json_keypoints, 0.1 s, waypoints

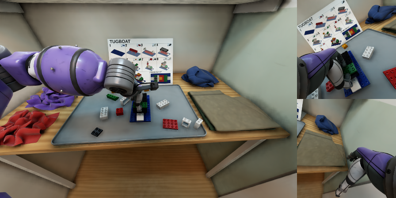R 513 -335 165, 0 0 -100, 99 -14 0, 96, tips 15 -12 123, 21 106 124, 4 106 125, -13 107 122. L 497 180 63, 3 -9 -100, -93 -37 0, 16, tips 18 -25 107, 18 -66 108, 6 -45 64, -10 -43 57. Base. Head 21 39. Camera 204 30 369, 72 27 -63, 35 -94 0
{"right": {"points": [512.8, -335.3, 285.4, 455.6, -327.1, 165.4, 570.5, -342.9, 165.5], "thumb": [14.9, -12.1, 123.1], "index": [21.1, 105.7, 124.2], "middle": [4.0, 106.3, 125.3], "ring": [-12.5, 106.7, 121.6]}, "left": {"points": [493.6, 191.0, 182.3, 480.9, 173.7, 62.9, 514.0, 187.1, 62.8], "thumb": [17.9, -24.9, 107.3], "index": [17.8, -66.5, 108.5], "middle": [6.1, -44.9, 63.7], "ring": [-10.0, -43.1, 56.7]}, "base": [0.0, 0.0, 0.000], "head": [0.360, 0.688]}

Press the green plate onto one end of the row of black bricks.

{"right": {"points": [513.4, -335.2, 286.1, 456.1, -327.0, 166.1, 571.0, -342.8, 166.2]}, "left": {"points": [493.9, 199.8, 175.1, 488.3, 177.8, 56.8, 507.6, 185.3, 56.3], "thumb": [18.4, -38.9, 100.4], "index": [20.2, -52.0, 100.9], "ring": [-10.0, -43.2, 56.1]}, "base": [0.6, 0.1, -0.001], "head": [0.357, 0.688]}
